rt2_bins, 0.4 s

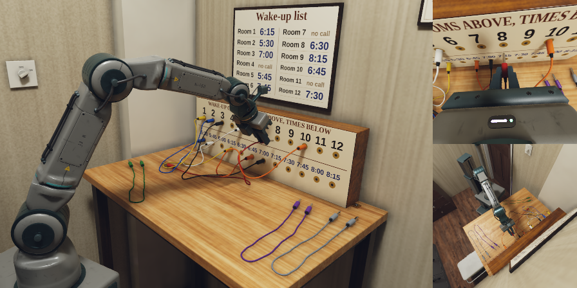R 638 -322 164, 61 -20 -76, -30 -95 0, 12. Camera -378 -719 497, 83 47 -31, 49 -87 2

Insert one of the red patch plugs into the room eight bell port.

0 130 127 128 128 128 128 255
